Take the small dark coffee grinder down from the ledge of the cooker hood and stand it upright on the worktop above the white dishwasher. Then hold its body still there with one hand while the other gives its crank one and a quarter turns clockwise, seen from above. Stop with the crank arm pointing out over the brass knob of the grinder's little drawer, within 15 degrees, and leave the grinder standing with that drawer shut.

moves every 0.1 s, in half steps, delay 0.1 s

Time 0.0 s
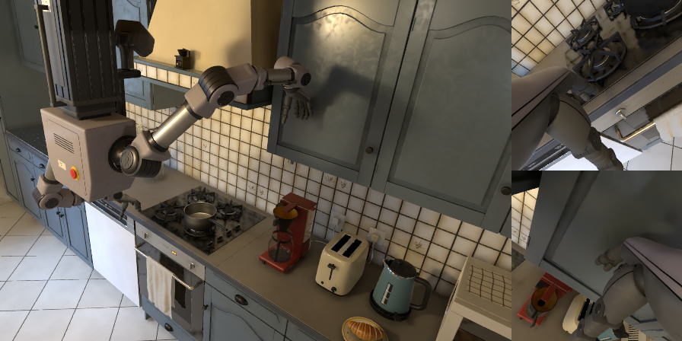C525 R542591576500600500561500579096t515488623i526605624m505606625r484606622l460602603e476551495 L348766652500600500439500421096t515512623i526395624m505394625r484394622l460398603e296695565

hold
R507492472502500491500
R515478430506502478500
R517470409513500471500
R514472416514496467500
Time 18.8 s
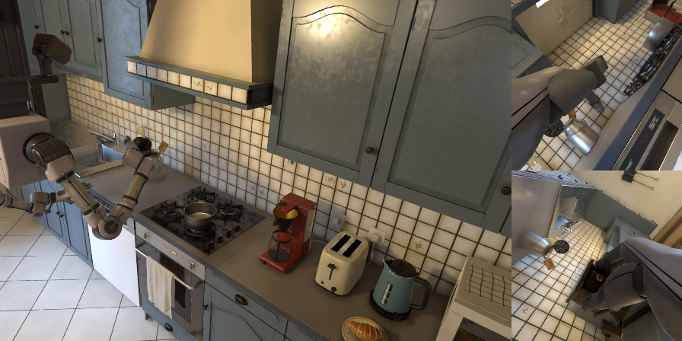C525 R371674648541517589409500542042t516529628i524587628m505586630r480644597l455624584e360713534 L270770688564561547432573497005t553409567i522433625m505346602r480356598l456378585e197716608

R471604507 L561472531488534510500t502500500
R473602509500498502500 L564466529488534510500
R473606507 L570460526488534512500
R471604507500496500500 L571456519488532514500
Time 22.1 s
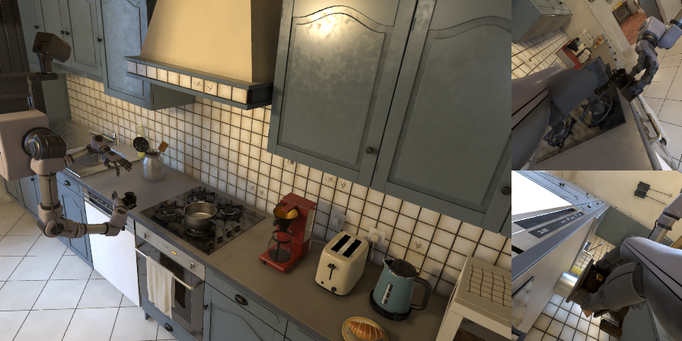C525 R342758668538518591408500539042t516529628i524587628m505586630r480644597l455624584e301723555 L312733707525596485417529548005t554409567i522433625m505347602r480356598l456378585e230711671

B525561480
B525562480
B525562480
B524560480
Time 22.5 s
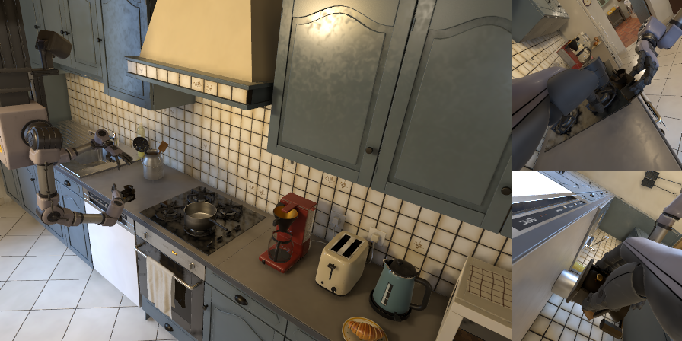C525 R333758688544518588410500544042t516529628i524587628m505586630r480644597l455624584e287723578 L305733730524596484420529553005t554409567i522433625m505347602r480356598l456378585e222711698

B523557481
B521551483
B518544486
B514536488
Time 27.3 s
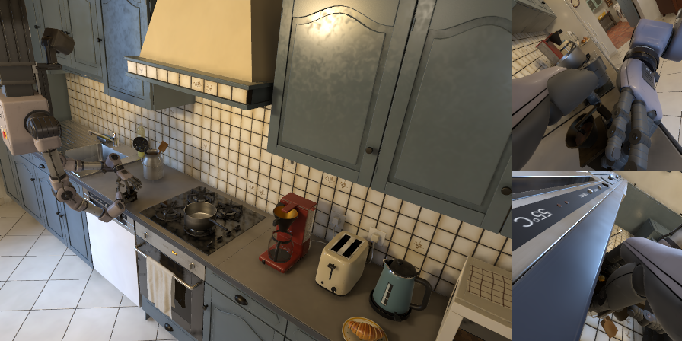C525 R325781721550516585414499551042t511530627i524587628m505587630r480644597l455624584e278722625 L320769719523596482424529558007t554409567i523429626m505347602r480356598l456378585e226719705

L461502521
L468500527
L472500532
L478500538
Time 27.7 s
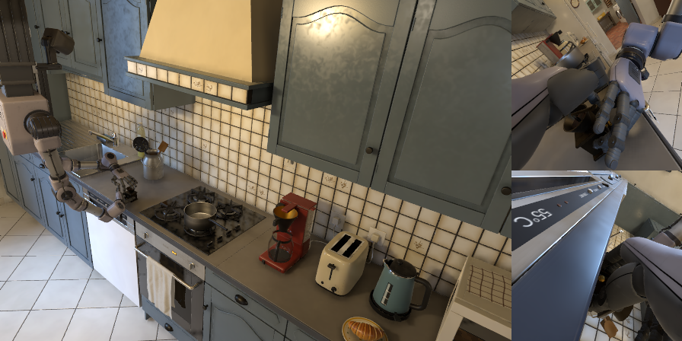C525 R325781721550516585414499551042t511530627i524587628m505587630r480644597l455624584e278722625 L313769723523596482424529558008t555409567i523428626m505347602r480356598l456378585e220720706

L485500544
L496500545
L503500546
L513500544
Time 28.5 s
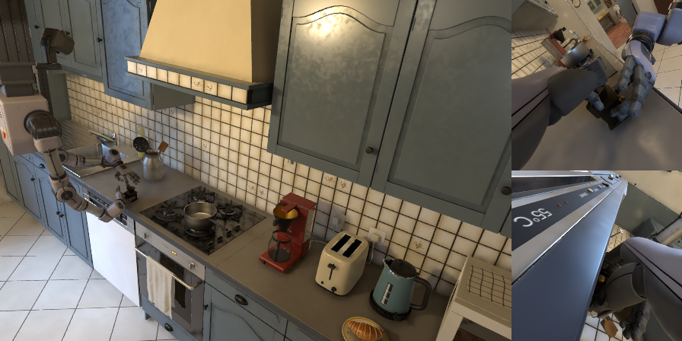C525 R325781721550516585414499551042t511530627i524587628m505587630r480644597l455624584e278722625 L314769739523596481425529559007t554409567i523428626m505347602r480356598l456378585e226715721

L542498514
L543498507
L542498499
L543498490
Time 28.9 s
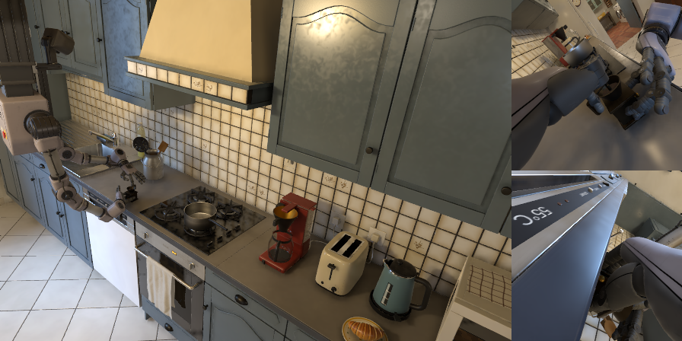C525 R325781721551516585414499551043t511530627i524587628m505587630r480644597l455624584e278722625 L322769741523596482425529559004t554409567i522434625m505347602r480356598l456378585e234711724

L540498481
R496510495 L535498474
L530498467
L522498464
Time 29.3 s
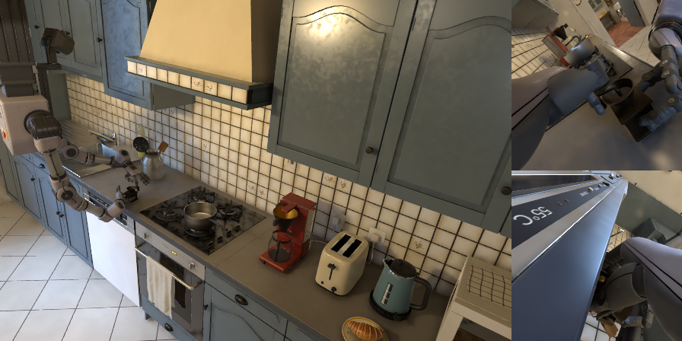C525 R325781721551516585414499552043t511530627i524587628m505587630r480644597l455624584e278722625 L329769737523596482425529559003t555409567i522437624m505347602r480356598l456378585e238709723

L516498458
L508500454
L498500456
L487500456
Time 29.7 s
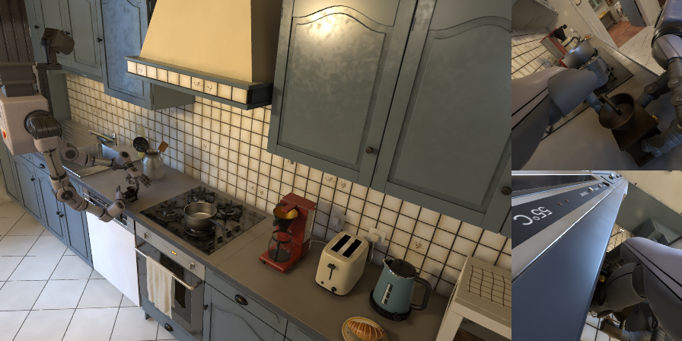C525 R325781721551516585414499552043t511530627i524587628m505587630r480644597l455624584e278722625 L332769730523596482424529559003t555409567i522437624m505347602r480356598l456378585e239711717

L478502459
L472502466
L466504472
L462504478
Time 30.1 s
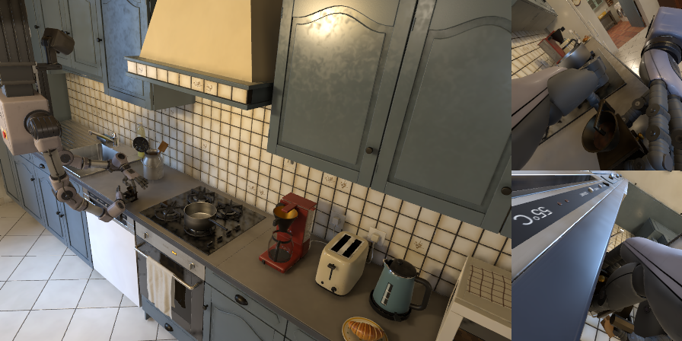C525 R325781721551516585414499551043t511530627i524587628m505587630r480644597l455624584e278722625 L329769722523596482424529558005t554409567i522433625m505347602r480356598l456378585e234715710

L458502486
L459502494
L461502500
L467502504
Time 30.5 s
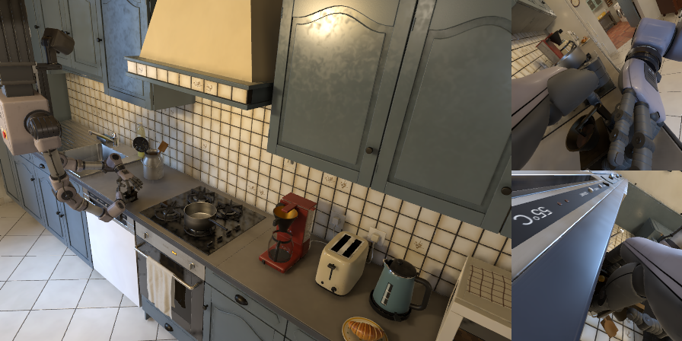C525 R325781721551516585414499551043t511530627i524587628m505587630r480644597l455624584e278722625 L321769719523596482424529558007t555409567i523429626m505347602r480356598l456378585e227718705

L474502506
L484502504
L492500501
hold
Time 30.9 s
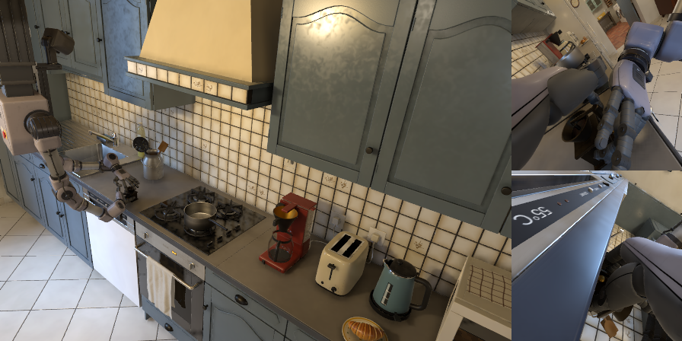C525 R325781721551516585414499551042t511530627i524587628m505587630r480644597l455624584e278722625 L317769720523596482424529558007t555409567i523428626m505347602r480356598l456378585e223719704

hold
R496506495t507522495i499489501m500490499 L506496498
R496500495t502508499i500496500m500496500l500500499 L515490494
R498498494497498499500t499500500i500499500m500501500l500501500 L518474495
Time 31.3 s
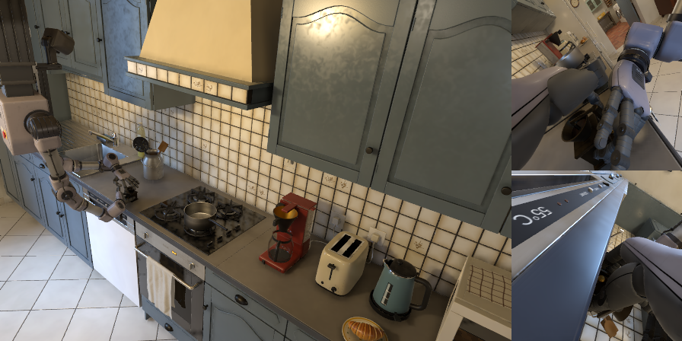C525 R325780721551517585414499552043t512529627i524588629m505587630r480644597l455624584e277722625 L318768720523596482424529558006t554409567i523430626m505347602r480356598l456378585e225719704

R499498496t499500500i500501500 L512458498
Rt500500499m500501499l500501499 L506444504
R500496500i500501500m500501499l500499501 L494436513
Rt501501499i501506499m500500499r501490510l501494508 L482432537
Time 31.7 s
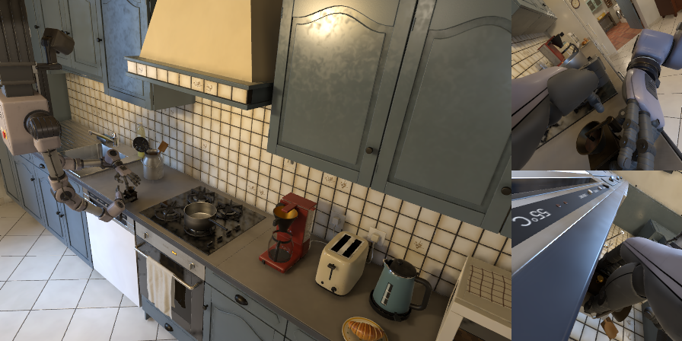C525 R325780721550517585414500551047t512527627i524590628m505589629r480644597l455624583e277722624 L320759720523596482424529558005t555409567i522433625m505347602r480356598l456378585e225719704

R500498500t502499497i501512497m500500498r502482516l502490511 L473436558
R497498497t503494496i501514496m500502497r503475518l503487513 L473444568
R496498489t503488496i501509498m500504498r502483511l503487511 L474456572
R495498476t502483498m500507498r502484508 L478470566
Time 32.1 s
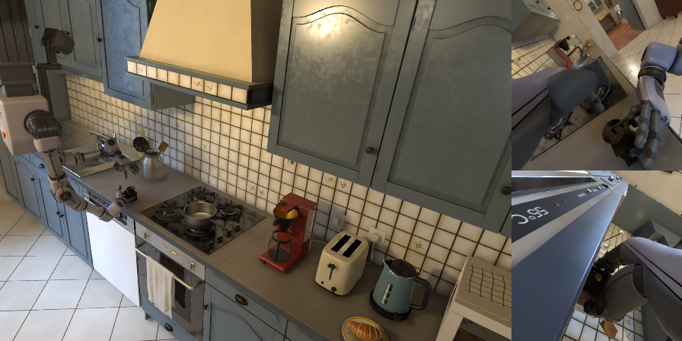C525 R325779720550517585414500551053t514526625i525599627m505589627r482626613l458614595e277722624 L315747730523596482424529558005t555409567i522433625m505347602r480356598l456378585e223718712

R495494465t500482501m500509499r501488505l501494504 L480480555
R494488446t500483502m500510500r501491503l501496502 L487490533
R497484430t500486501i500501500m500510500r500495501
R503476418t500488500
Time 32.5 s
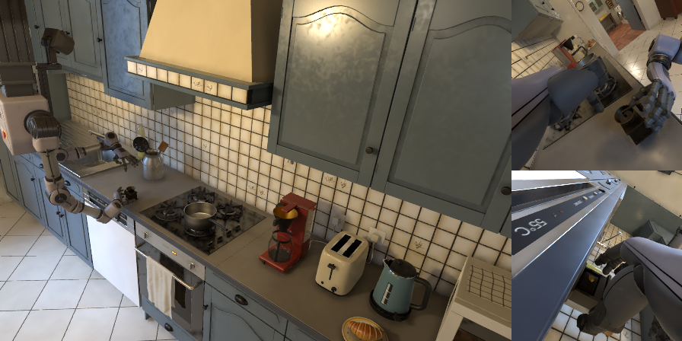C525 R323777711550518585414500551087t515502625i526605624m505602626r484608621l460602603e272723613 L311742742523596482424529558005t554409567i522433625m505347602r480356598l456378585e221716723

R507466412t500489499l500498501 L502500499
R509456413t500492498
R512454420t500496499
R513456433
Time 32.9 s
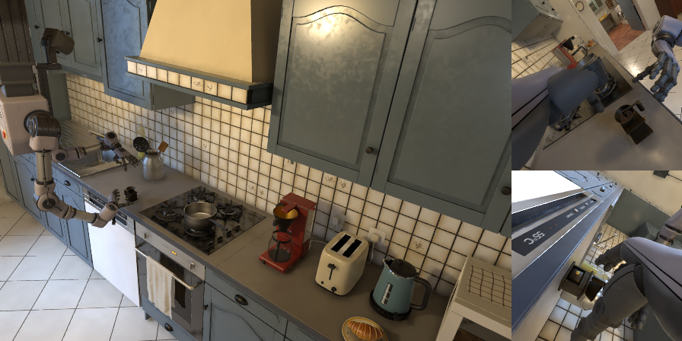C525 R325771695550518585414500551096t515489623i526605624m505606625r484607621l461601603e269722599 L311742742523596482424529558005t554409567i522433625m505347602r480356598l456378585e221716723

R509464451
R505480474
hold
hold
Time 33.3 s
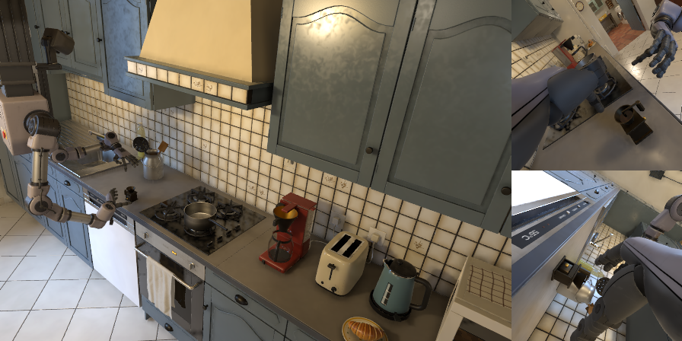C525 R327764684550518585414500551096t515488623i526605624m505606625r484607621l461600604e269719587 L311742742523596482424529558005t555409567i522433625m505347602r480356598l456378585e221716722

hold
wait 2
R499502498
hold
hold
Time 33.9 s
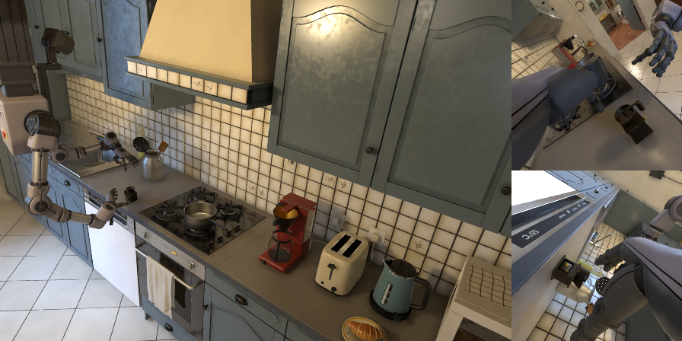C525 R327764684550517585414500551096t515488623i526605624m505606625r484607621l461600604e269719588 L311742742523596482424529558005t554409567i522433625m505347602r480356598l456378585e221716722

hold
hold
hold
hold
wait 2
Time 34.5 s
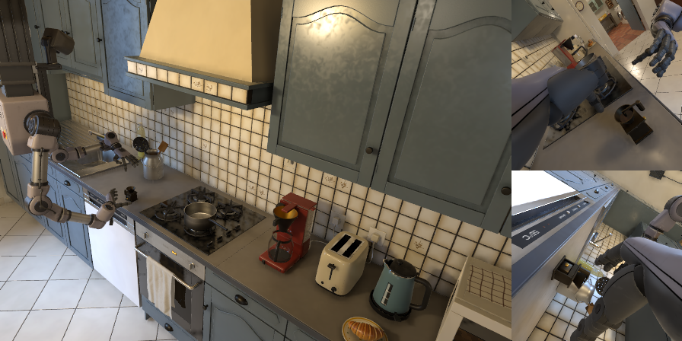C525 R327764684550517585414500551096t515488623i526605624m505606625r484607621l461600604e269719588 L311742742523596482424529558005t555409567i522433625m505347602r480356598l456378585e221716722

hold
hold
hold
hold
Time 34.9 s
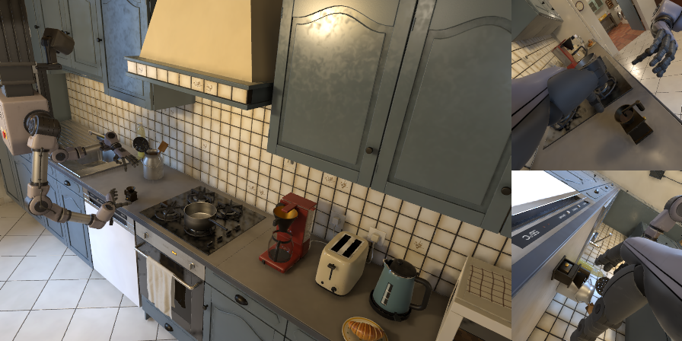C525 R327764684550517585414500551096t515488623i526605624m505606625r484607621l461600604e269719588 L311742742523596482424529558005t555409567i522433625m505347602r480356598l456378585e221716722

hold
hold
hold
hold
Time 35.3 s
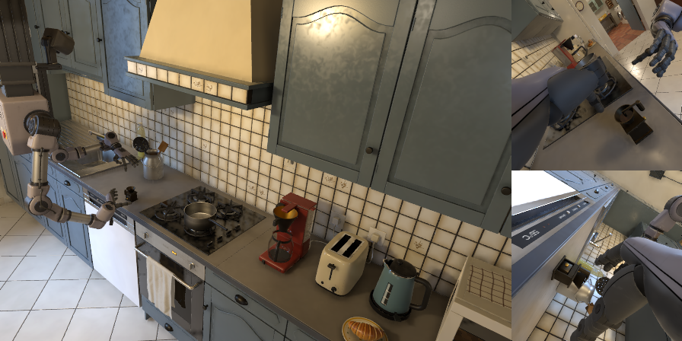C525 R327764684550517585414500551096t515488623i526605624m505606625r484607621l461600604e269719588 L311742742523596482424529558005t554409567i522433625m505347602r480356598l456378585e221716722

done
